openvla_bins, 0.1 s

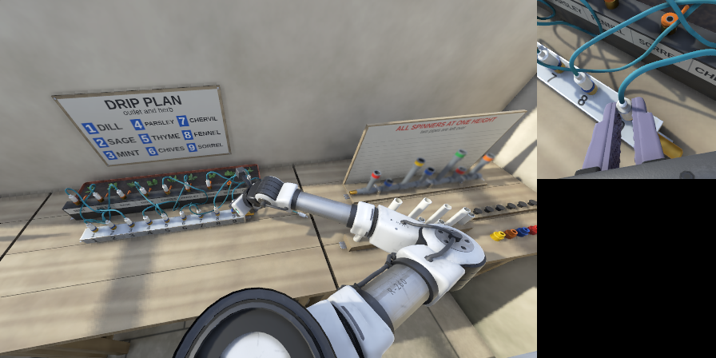R -116 85 697, -54 23 81, 59 -58 56, 12. Base. Head -9 46. Camera 658, 0 -69 -72

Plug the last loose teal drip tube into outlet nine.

127 129 128 129 128 129 0 128 128 128 128 128
